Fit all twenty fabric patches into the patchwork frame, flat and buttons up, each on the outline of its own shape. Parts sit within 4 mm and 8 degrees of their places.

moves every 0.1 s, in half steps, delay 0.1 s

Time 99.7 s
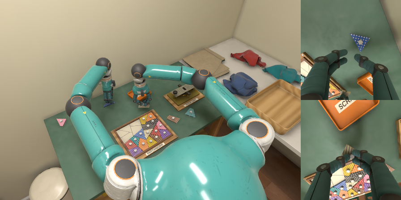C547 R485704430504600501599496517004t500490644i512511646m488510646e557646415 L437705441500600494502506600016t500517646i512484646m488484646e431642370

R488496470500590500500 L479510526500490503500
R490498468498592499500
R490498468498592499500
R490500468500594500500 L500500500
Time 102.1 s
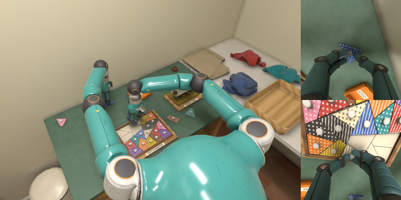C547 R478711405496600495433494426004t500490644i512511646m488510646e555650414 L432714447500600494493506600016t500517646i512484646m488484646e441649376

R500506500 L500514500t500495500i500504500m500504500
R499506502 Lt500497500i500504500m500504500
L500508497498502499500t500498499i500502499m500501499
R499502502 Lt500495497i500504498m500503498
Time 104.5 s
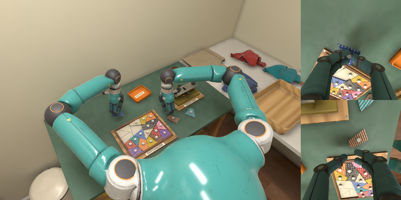C547 R521703417502600496562495422016t500483645i512516647m488516646e592646422 L454704414497600495542506591004t500510644i512489646m488489646e416637356

R598500525498408499500e591488484 L547508433498528499500e487492484
R598500525498408499500e590484478 L541512440498526499500e493490487
R595502523500410500500 L529516454498520499500e497500495
R587504519500418500500 L520520470498514499500
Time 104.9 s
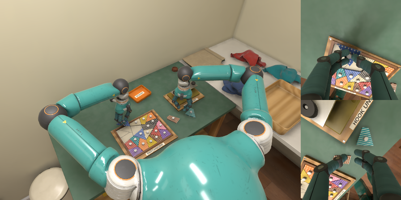C547 R543703423504600498598496479016t500483645i512516647m488516646e613644418 L464706400497600495560506580004t500510644i512489646m488489646e414635352

R561510514501442498500 L510522485
R532516508501468498500 L504520495
R513514506498486499500 L500514500
hold
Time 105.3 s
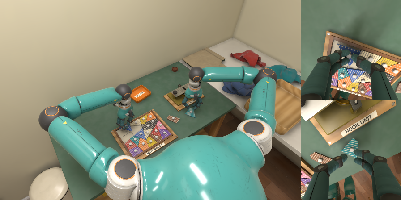C547 R554706425504600501599496516016t500483645i512516647m488516646e626644413 L466711397497600495563506577004t500510644i512489646m488489646e413637352

R500500500500500500500
hold
R498502499 L500500500t500494498i500506498
R499522502500496500500 L500502500t500493497i500507497m500505499
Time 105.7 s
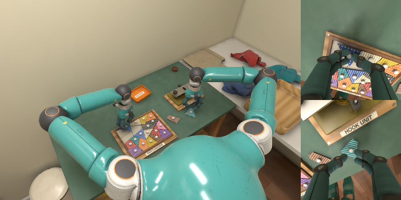C547 R554706426504600501599496516016t500483645i512516647m488516646e626644413 L466711397497600495563506577004t500510644i512489646m488489646e413638352

R500540500500494500500 L500504500t500492497
R500542500500496500500 L500506500i500507497
R500534500t500504500i500495500m500496500 L500508500m500506498
R500524500t500505500 L500510500
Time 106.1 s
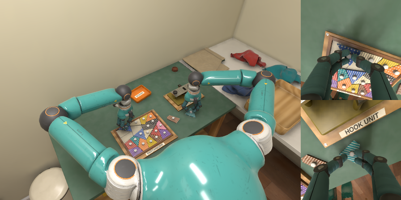C547 R554713426504600500598496519016t500483645i512516647m488516646e626647413 L466712397497600495563506577003t500509644i512490646m488489646e413638352

R500514500t500505500i500495500m500496500 L500508500
Rt500501500i500498500m500499500 L499506502
Rt500503499i500496498m500497499 L500504503
Rt500506497i500494497m500495498 L500502503
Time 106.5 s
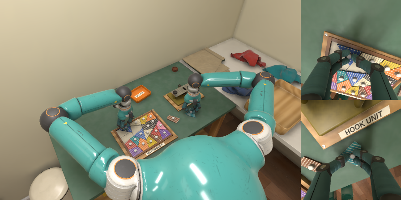C547 R554715426503600501598496519007t500488645i512512647m488513647e625649413 L465714397497600495563506577002t500509644i512490646m488490646e413639352

R502500501t500507497i500493497m500494498 Lt500494497i500506498m500505498
R500468500t500507497i500493497m500494497 L500498500t500497499i500503499m500503499
R500438500m500494498 Lt500503500i500498500m500498500
R500452500i500494498 Lt500507501i500495501m500495501
